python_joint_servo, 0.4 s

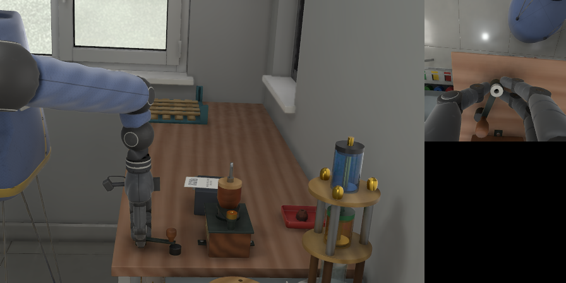R joints 124 61 -127 139 -72 3 66, 522 -331 29, 5 2 -100, -13 99 2, 16, tips 0 -20 176, 15 19 178, -15 18 178. Torso joints 530. Base. Camera 703 -1702 737, -1 95 -31, 100 3 6
arm.servo_j([2.166, 1.057, -2.222, 2.418, -1.252, 0.053, 1.152])
arm.gripper.move(0.016)
arm.move_thumb(0.000, -0.020, 0.176)
arm.move_index(0.015, 0.019, 0.178)
arm.move_middle(-0.015, 0.018, 0.178)
torso.move(0.530)
base.move(0.000, 0.000, 0.000)

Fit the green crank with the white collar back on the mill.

arm.servo_j([2.238, 1.077, -2.194, 2.405, -1.283, 0.166, 1.107])
arm.gripper.move(0.002)
arm.move_thumb(0.000, -0.010, 0.172)
arm.move_index(0.015, 0.012, 0.176)
arm.move_middle(-0.015, 0.009, 0.175)
